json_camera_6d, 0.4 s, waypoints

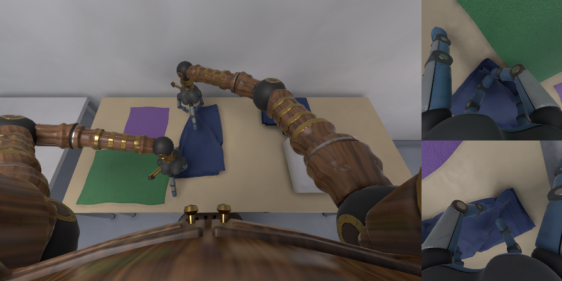R -116 -188 1031, 0 47 88, 98 -18 10, 35, tips 0 -28 179, 146 0 157, 0 27 179, -146 0 157. L -182 157 896, 0 47 88, -100 2 -1, 0, tips 0 11 175, 124 0 174, 0 -7 172, -115 0 177. Base. Camera 1705, 0 -47 -89
{"right": {"position": [-0.116, -0.188, 1.031], "rotation": [-0.204, -0.862, 0.465, 0.979, -0.180, 0.096], "gripper": 0.035, "thumb": [0.000, -0.028, 0.179], "index": [0.146, 0.000, 0.157], "middle": [0.000, 0.027, 0.179], "ring": [-0.146, 0.000, 0.157]}, "left": {"position": [-0.182, 0.157, 0.896], "rotation": [0.026, 0.883, -0.469, -1.000, 0.022, -0.013], "gripper": 0.000, "thumb": [0.000, 0.011, 0.175], "index": [0.124, 0.000, 0.174], "middle": [0.000, -0.007, 0.172], "ring": [-0.115, 0.000, 0.177]}, "base": [0.000, 0.000, 0.000]}

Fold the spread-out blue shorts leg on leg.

{"right": {"position": [-0.116, -0.188, 1.031], "rotation": [-0.204, -0.862, 0.465, 0.979, -0.180, 0.096], "gripper": 0.035, "thumb": [0.000, -0.027, 0.179], "index": [0.146, 0.000, 0.157], "middle": [0.000, 0.027, 0.179], "ring": [-0.145, 0.000, 0.157]}, "left": {"position": [-0.196, 0.160, 0.891], "rotation": [0.025, 0.883, -0.469, -1.000, 0.022, -0.013], "gripper": 0.000, "thumb": [0.000, -0.008, 0.161], "index": [0.129, 0.000, 0.170], "middle": [0.000, 0.019, 0.151], "ring": [-0.115, 0.000, 0.177]}, "base": [0.000, 0.000, 0.000]}
